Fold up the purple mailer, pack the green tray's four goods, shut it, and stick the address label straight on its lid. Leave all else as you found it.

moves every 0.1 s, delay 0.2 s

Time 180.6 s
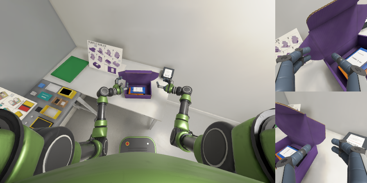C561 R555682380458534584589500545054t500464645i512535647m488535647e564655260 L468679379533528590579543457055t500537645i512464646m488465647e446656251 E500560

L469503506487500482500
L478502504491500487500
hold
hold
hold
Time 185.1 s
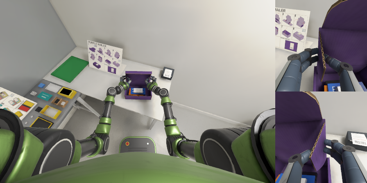C561 R530682389493531595600500507001t500495641i512515646m488512645e557656252 L476682390511531594599500488000t500504641i512487645m488488645e448656254 E500560

Rt500511495i500482493m500485494
hold
hold
Rt500510494i500482492
R495500499 L505500499
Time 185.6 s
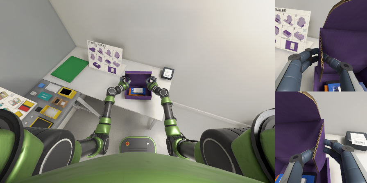C561 R531682389494531595600500506000t500496641i512514646m488511645e557656251 L476682390511531594599500489000t500504640i512488645m488489645e448656253 E500560

R491500500500498500500 L509500499500502500500
R488503496504497500500 L512503496504503499500
R488509490512497500500 L511509490511503498500
R490514484519497501500 L508514483518503497500
R491518480522498501500 L506519480522502497500
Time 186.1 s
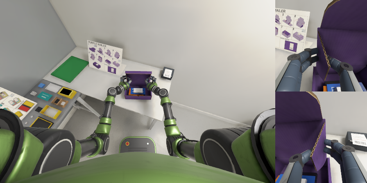C561 R530683388493527596600500507002t500496641i512516647m488513646e557656251 L477682390512527596599500488001t500504641i512485646m488488646e448656253 E500560

R493522480522498502500 L505522479522502497500m500516493
R494524481521498502500 L504524481522502497500
R498525482517498501500 L501525482517502498500
R501524483511498501500 L497524484i500520493
R504522485 L494523485504501500500
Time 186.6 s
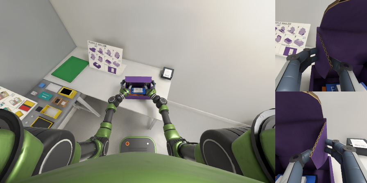C560 R529688382493495600600500507002t500496640i512517647m488514646e557657249 L478688383513495599599500487001t500504641i512484646m488487646e448657252 E500560

R506522485i500480493 L492522485501501500500i500518494
R505517487t500510494i500483494 L494518487i500516494
R503511491t500511494i500485495 Li500514495
Ri500487495 L499506496t500489494i500512496
hold
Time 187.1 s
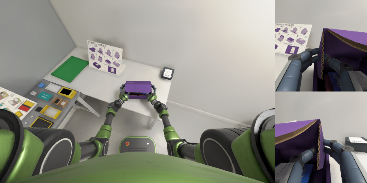C560 R531696375492490599600500508000t500496640i512511645m488511646e557657247 L475695376513491599599500487000t500504641i512489645m488488645e447657250 E500560

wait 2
Lt500494497i500506498m500507497
Lt500499500i500501500m500501500
Lt500502500i500499500m500498500
L500501500t500503500i500497500m500497500
Lt500503500i500497500m500497500
Ri500489496
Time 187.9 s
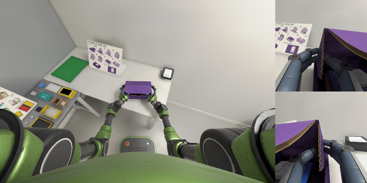C560 R532696375492491599600500508000t500496640i512511645m488511646e557657247 L475696376513491599599500487002t500506641i512487645m488486646e447657249 E500560

hold
Lt500502500
L499499491498500500500t500505502i500499500m500499500
Rt500512493i500488496m500484492 L499499478494501501500t500508503i500498501
L500499461489502502500t500508503m500498500
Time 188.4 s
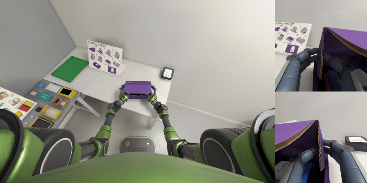C561 R531696374492491599600500508000t500496640i512511645m488511646e557657247 L475696375514493599599500486009t500511642i512485645m488484646e447657248 E500560

L501498447484503503500t500506503i500498501
L503494440481504503500
L506489440479506504500t500502501
L510479448478507504500m500501500
L512467462478506505500t500501500
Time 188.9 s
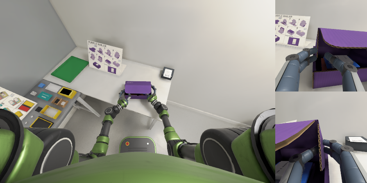C560 R532696375492490599600500508000t500496640i512511645m488511646e557657247 L476695353519518597598501480019t500518645i512482647m488482646e447655225 E500560

L513455477477504505500
L513445491477503505500
L514441502476502506500
L515443511476502506500
L519454524477500506500
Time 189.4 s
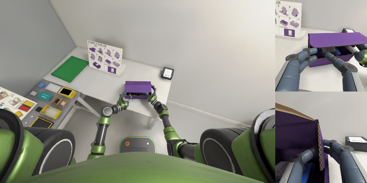C560 R532695375492490599600500508000t500496640i512511645m488511646e558657248 L482678346523546586597500474020t500519645i512482647m488482646e445653217 E500560

L524469540478497505500
L529483553480496505500
L533493561481495504500
L534498564483496504500
Rt500513493i500490496m500484493 L534501565483496503500
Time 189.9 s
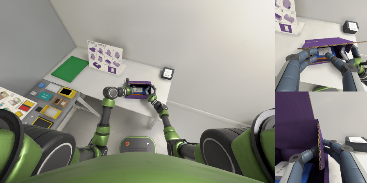C560 R531695375492490599600500508000t500496640i512510645m488511646e558657247 L492666361516572568597499477019t500519645i512482646m488482646e448657249 E500560

L532508561484496503500
L529520555486496503500
Rt500509496i500495499m500492497 L522535540490497502500
Rt500501499i500500501m500499500 L513552522t500504501
Rt500500499i500502500m500501500 L505551507t500507502
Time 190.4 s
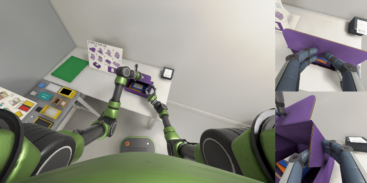C561 R531696375492491599600500508001t500493643i512510645m488512646e558657247 L504672385509586551599499483015t500514644i512482646m488482646e458649280 E500560

Rt500499498i500502499m500501499 L502540499499500500500t500506502
Rt500499499i500502499m500502499 Lt500506502m500499502
Rt500499499
Ri500502500 Lt500507502
Rm500499499 Lt500507503
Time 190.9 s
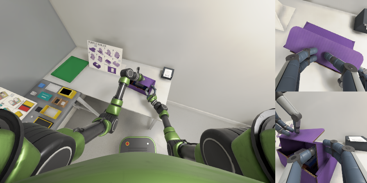C560 R531696374491491599600500509008t500490642i512514646m488517646e558657247 L505684387508587549599500484018t500517644i512482646m488482647e459648281 E500560

Rt500499500
Rm500498499 Lt500507503
Lm500500499
R500500498499500500500
R500500488496499499500
R500499475493498499500m500497499
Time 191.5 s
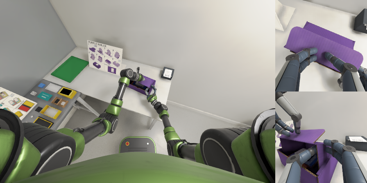C560 R531696374491491599600500509009t500490641i512515646m488517646e558657247 L505684387508587549599499484019t500519646i512482646m488482646e458648281 E500560

R499498460489497499500m500498500 Lt500506501
R498497451486496498500t500501500m500500501
R496495447484494498500t500500501i500501501m500502501
R493493450483491497500t500496502i500502501 Lt500503500
R489490456483489497500t500494503m500502501
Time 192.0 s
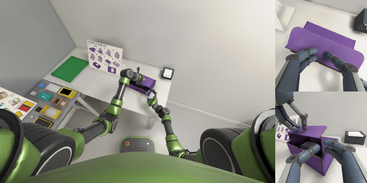C560 R530696357485510598599499515010t500489642i512515646m488516646e558655228 L505684387508587549599499484022t500521646i512482646m488482646e458648281 E500560

R484487462484488497500t500494502i500502500 L499503498t500502500
R476483469487485497500t500495502 L499507494
R468479475490482497500m500501500 L499510489t500502501
R461475483493480497500 L499514486
R458475489494480498500 L500514485t500502501
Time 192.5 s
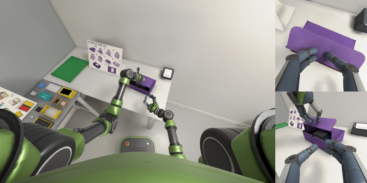C560 R521690343467530589594500535019t500482645i512517646m488518647e558652216 L505686386508587549599499484021t500520645i512482646m488482646e458649280 E500560

R458481500497483499500 L500511489
R460490510498487499500 Lt500501501
R463497518500490500500
R466502521500492500500 Lt500501501
R476512521
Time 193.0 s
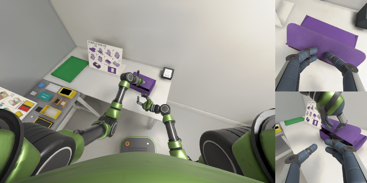C560 R504684345450534580584500554019t500481645i512518646m488518647e561654224 L505689383508587549599499484020t500520646i512482646m488482646e457650276 E500560

R487522519
R496524516503499503500
R501520513507500505500
R502515511510500507500
R501512511511500507500 Lt500501500
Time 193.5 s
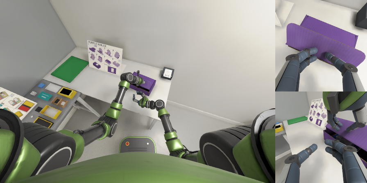C561 R499692352446529579583500556019t500481645i512518646m488518647e559656235 L505689383508587549599499484020t500519646i512482646m488482646e457650276 E500560

R501510511511500507500
R502508511511500507500
R502507511512500507500
R501506511511500507500 L499501498
R501504508508500505500
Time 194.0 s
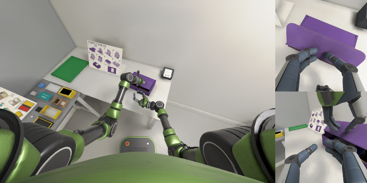C560 R500696357444512582582500557019t500481645i512518646m488518647e558657242 L505689383508587549599499484020t500519645i512482646m488482646e457650276 E500560

hold
hold
hold
hold
hold
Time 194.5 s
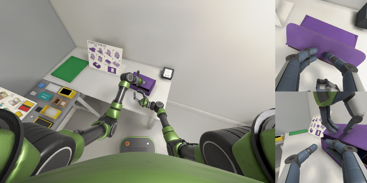C561 R500696359443503582582500557019t500481645i512518646m488518647e557657246 L505689382508587549599499484020t500519645i512482646m488482646e457650276 E500560

R504492492 L499493498
R508485484 L498484497
R511479477 L496471493
R512477475 L492462488
R512477475 L485460480
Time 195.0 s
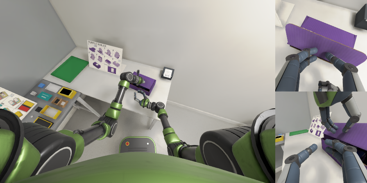C561 R502692354444504582582500557019t500481645i512518646m488518647e558657240 L505683381509587549599499484021t500520646i512482646m488482646e457650275 E500560

R512477475 L477464474t500499500
R512477475 L467473471
R511477475 L459482472
R512477475 L454490473
R512477476 L452495474
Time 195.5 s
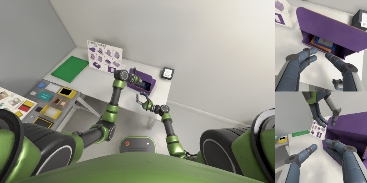C561 R507683345443504582582500557019t500481645i512518646m488518647e559655227 L495671372509586549599499484020t500519646i512482646m488482646e453653269 E500560

R512477476 L451497475
R511479477 L454497477
R508485483 L467498483
hold
hold
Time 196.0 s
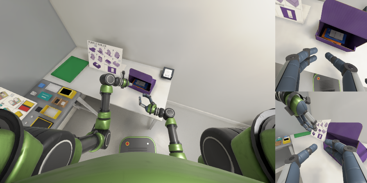C560 R512675336443504582582500557019t500481645i512518646m488518647e557652216 L476670363509586550599499484020t500519646i512482646m488482646e448655259 E500560

hold
hold
L500499499
L488497496502500500500
L467494492506500500500
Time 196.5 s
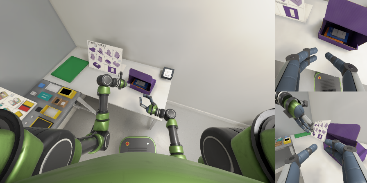C561 R512674335443503582582500557019t500481645i512518646m488518647e557652215 L474670362509587549599499484020t500519646i512482646m488482646e448656258 E500560

L447491489509499499500
L436489487510499499500
L432488486511499499500
L432488486511499499500
L432489486511498499500
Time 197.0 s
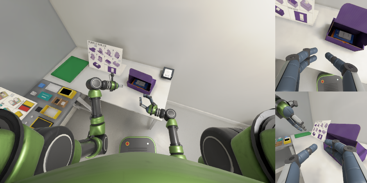C560 R512674335443503582582500557019t500481645i512518646m488518647e557652215 L452666358510579560599500485020t500519646i512482646m488482646e446656251 E500560

L433489486511498499500
L445490488509498499500
L466493492506499500500
L485497496
hold
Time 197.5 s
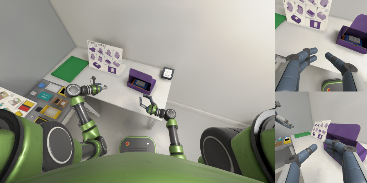C560 R512674335443503582582500557019t500481645i512518646m488518647e557652215 L430662354510571570599500486020t500519646i512482646m488482646e445657248 E500560

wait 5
L501499499
hold
hold
B501501496
B505504483
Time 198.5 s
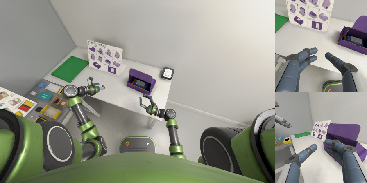C560 R512674335443503582582500557019t500481645i512518646m488518647e557652215 L429662354509571570599500487020t500519646i512482646m488482646e445657248 E500560

B511507466
B516511451
B520513440
B522514435
B521513435
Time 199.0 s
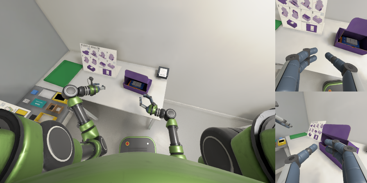C560 R512674336443503582582500557019t500481645i512518646m488518647e557652216 L429662354509571570599501487020t500519646i512482646m488482646e445657249 E500560

B519512441
B515510452
B510507468
B504503485
hold
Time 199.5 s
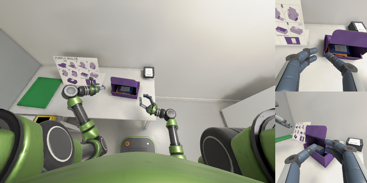C561 R513674335443504582582500557019t500481645i512518646m488518647e558652214 L429662353509571570599500487020t500519646i512482646m488482646e445656247 E500560

hold
hold
hold
hold
R487492510497493497500t500492500i500508500m500507500
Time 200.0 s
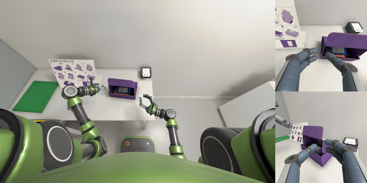C560 R512674335443503582582500557019t500481645i512518646m488518647e557652216 L429662354509571570599501487020t500519646i512482646m488482646e445657249 E500560

R474484520494487494500t500489500i500510500m500510500
R465477529492482490500t500491500
R462477531490481488500t500495500
R462477532490482486500
R462477532490484485500
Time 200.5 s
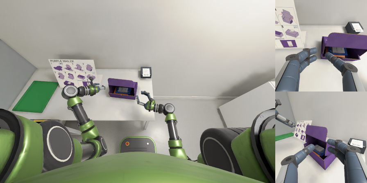C560 R504669342433513573573498568037t500472646i512526646m488527647e559656230 L429662354509571570599500487020t500519646i512482646m488482646e445657248 E500560

R463478531490485483500
R464479531490486482500
R466482531490488481500
R466484531490490480500
R467486531491492479500
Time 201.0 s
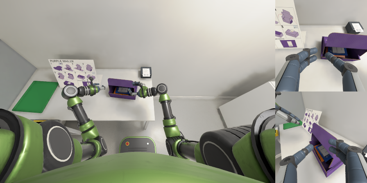C561 R488661355424539553555494583040t500471646i512528646m488528647e555655260 L429662354509571570599501487020t500519646i512482646m488482646e445657248 E500560

R468488531492494478500
R470490530492497477500
R472492528493499476500
R473493526494501476500
R475494523496502477500
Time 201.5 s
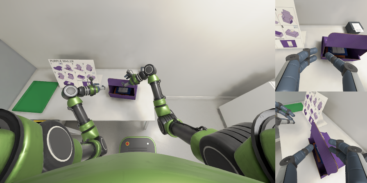C561 R473657369439569538544489589040t500471646i512528646m488528647e543645286 L429662353509571570599500487020t500519646i512482646m488482646e445657247 E500560

R483495515498502484500
R492497507499502491500
hold
hold
hold
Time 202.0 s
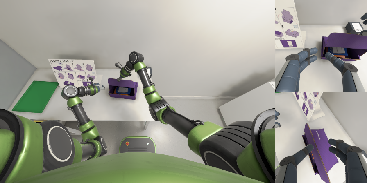C561 R467656375456582536543484589040t500471646i512528646m488528647e534637296 L429662353509571570599500487020t500519646i512482646m488482646e446657247 E500560

hold
hold
hold
hold
R502499498
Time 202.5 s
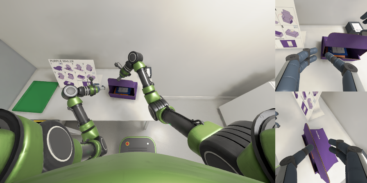C561 R467656375457582537543483589040t500471646i512528646m488528647e534637297 L429662353509571570599500487020t500519646i512482646m488482646e445657247 E500560

hold
hold
hold
hold
R500513495499500500500
R500526490498500501500t500504500i500496500m500495500
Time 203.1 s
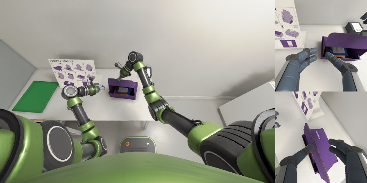C561 R467656375457582537543483589040t500471646i512528646m488528647e534637296 L429662353509571570599500487020t500519646i512482646m488482646e445657247 E500560

R500534487t500505500
R500531487498500501500t500505500i500496500m500495500
R500521490t500505500i500496500m500495500
Rt500505500i500496500m500495500
Ri500496500
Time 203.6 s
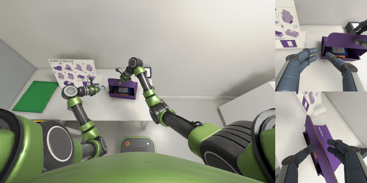C561 R467668371456583534543486589030t500476646i512523646m488523647e535640292 L429662353509571570599500487020t500519646i512482646m488482646e445657247 E500560

R501500499t500503499i500498500m500497499
Rt500503500i500498500m500496500
Rt500505500i500496500m500495500
hold
Rt500505500i500496500m500495500
Rt500505500i500496500m500495500
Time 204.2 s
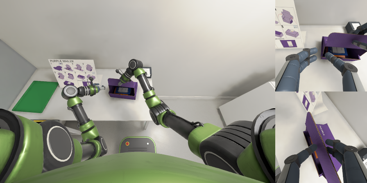C561 R467669371456583534543486589016t500484645i512518646m488515647e535641292 L429662353509571570599500487020t500519646i512482646m488482646e445657247 E500560

Rt500505500i500496500m500495500
Rt500505500i500496500m500495500
Rt500505500i500496500m500495500
Rt500501500i500496500m500494500
Rt500499499i500496500m500499499
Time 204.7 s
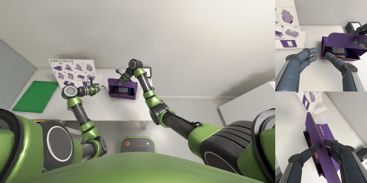C561 R467669371456583534543486589005t500489646i512513646m488510647e535641292 L429662353509571570599500487020t500519646i512482646m488482646e445657247 E500560

Rt500499499i500496500m500500499
Ri500495500
Ri500495500
Rt500501499i500499499m500498499
Rt500505498i500498498m500495498
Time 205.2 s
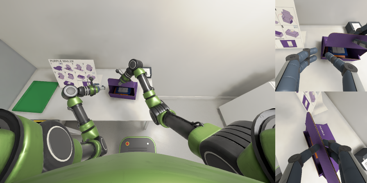C561 R467669371456583534543486589003t500488645i512508647m488510647e535641292 L429662353509571570599500487020t500519646i512482646m488482646e445657247 E500560

Rt500508497i500496497m500493497
Rm500494498
Rt500506498
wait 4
R502499499
hold
hold
R501497496508500499500
R501495492515500498500
R500493490520500497500
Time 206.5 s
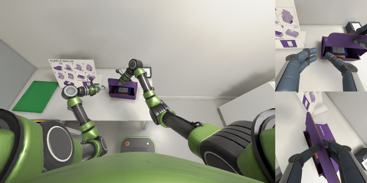C561 R467668371456583535543485589001t500490645i512508646m488508646e536641291 L429662353509571570599500487020t500519646i512482646m488482646e446657247 E500560

R500493489521500497500
R500494489521500497500
R501495490521500498500
R500496490521500498500
R500497491521500498500
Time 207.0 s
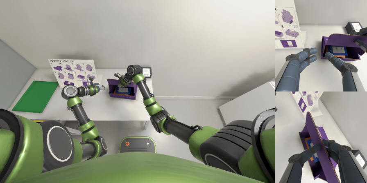C561 R467666368459572556542461582001t500490645i512508646m488508646e538648279 L429662353509571570599500487020t500519646i512482646m488482646e445657248 E500560

R500498490522500497500
R500498490523501497500
R500498490524501497500
R500499490524502498500
R500501490525502498500
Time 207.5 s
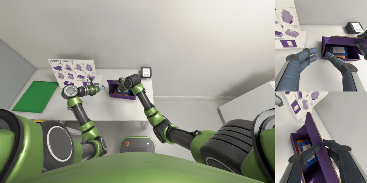C561 R466665365462553576540436565001t500490645i512509646m488508646e542653266 L429662354509571570599500487020t500519646i512482646m488482646e445657247 E500560

R500502490525502498500t500505498i500493497
R500503491525502498500
R500503492525502498500
R501505493524501498500
R501506494524501498500
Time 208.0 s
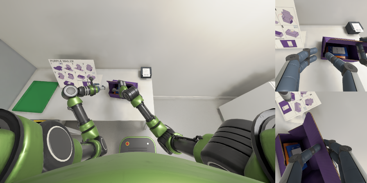C561 R466665362465525590539416538002t500490644i512510647m488508647e549656255 L429662354509571570599500487020t500519646i512482646m488482646e445657248 E500560

R501506495523500498500
R500506495522500497500
R501507496521500497500
R501507497520500497500
R501508498518499496500
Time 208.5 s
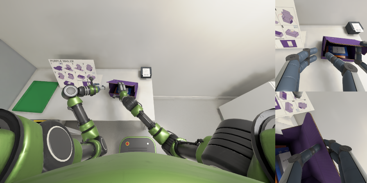C560 R466667361466496594536407509002t500490644i512510647m488508647e553656249 L429662354509571570599500487020t500519646i512482646m488482646e445657248 E500560

R501508498517498495500
R501509498515497494500
R501509499515498494500
R501509501514498494500t500504499i500491496
R501509501513499494500
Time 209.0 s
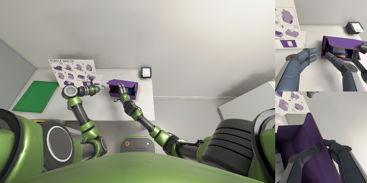C560 R466671360463474589529406484002t500490644i512510647m488508646e554656249 L429662354509571570599500487020t500519646i512482646m488482646e445657248 E500560

R501506501509499495500
hold
hold
R501499500501500500500
hold
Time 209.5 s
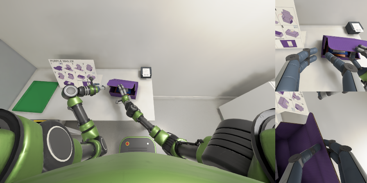C560 R466673360460466585523406473001t500490644i512510647m488507646e553656250 L429662354509571570599500487020t500519646i512482646m488482646e445657248 E500560

hold
hold
Rt500506498i500489495m500493497 L506498520497500501500
L511497542494501501500
Rt500507498 L515495559491501501500
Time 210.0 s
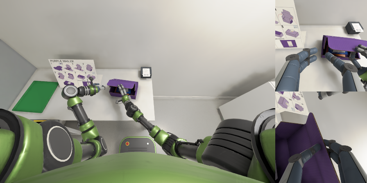C560 R466673361460465585523407473001t500490644i512510647m488507646e553656250 L429662354509571570599500487020t500519646i512482646m488482646e445656249 E500560

Rt500507497 L517495564490501501500
L519497564490501502500
L522500562490501502500
R501499498 L528506558490502502500
L534513552490502502500
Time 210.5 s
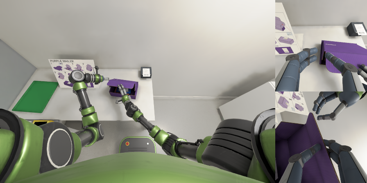C561 R466673360460466585523407473000t500491644i512509647m488507646e553656249 L435661378509580560599500485020t500519646i512482646m488482646e438651275 E500560

L541522544490501502500
L545529536490501502500
L548534529491501502500
L549536524491501502500
L550538522491501502500
